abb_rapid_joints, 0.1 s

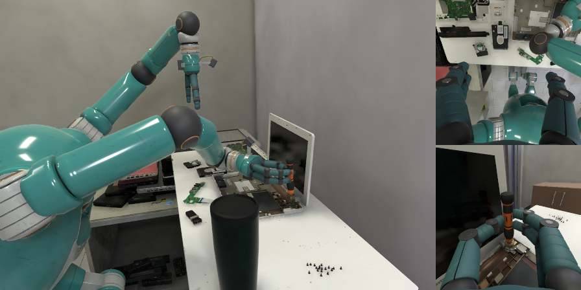R joints 149 23 -122 79 -127 109 39, 695 -95 98, 70 -72 -6, -72 -70 0, 9, tips 0 -13 145, 12 13 146, -12 13 146. L joints 165 68 -83 84 -57 115 -32, 493 178 272, 0 0 -100, 0 -100 0, 126, tips 0 75 145, 12 -74 147, -12 -74 147. Torso joints 204. Camera 392 -761 411, 17 94 -30, 98 -20 -6
T_ROB_R: MoveAbsJ [149.2,22.6,-121.6,79.3,-127.3,108.5,38.7], vmax, fine, tool0;
T_ROB_R: g_MoveTo 9.0;
T_ROB_R: Set_thumb [0.0,-13.4,145.2];
T_ROB_R: Set_index [11.5,13.0,145.6];
T_ROB_R: Set_middle [-11.5,12.6,146.3];
T_ROB_L: MoveAbsJ [164.7,68.1,-83.4,84.5,-56.8,115.4,-31.6], vmax, fine, tool0;
T_ROB_L: g_MoveTo 126.1;
T_ROB_L: Set_thumb [0.0,75.1,145.4];
T_ROB_L: Set_index [11.5,-74.1,146.5];
T_ROB_L: Set_middle [-11.5,-74.1,146.5];
Set_torso [204.5];

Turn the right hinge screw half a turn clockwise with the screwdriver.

T_ROB_R: MoveAbsJ [149.1,21.9,-121.2,77.3,-126.1,109.1,37.5], vmax, fine, tool0;
T_ROB_R: g_MoveTo 0.0;
T_ROB_R: Set_thumb [0.0,10.9,133.0];
T_ROB_R: Set_index [11.5,-6.5,136.1];
T_ROB_R: Set_middle [-11.5,-7.4,136.8];
T_ROB_L: MoveAbsJ [164.7,68.1,-83.4,84.4,-56.8,115.4,-31.6], vmax, fine, tool0;
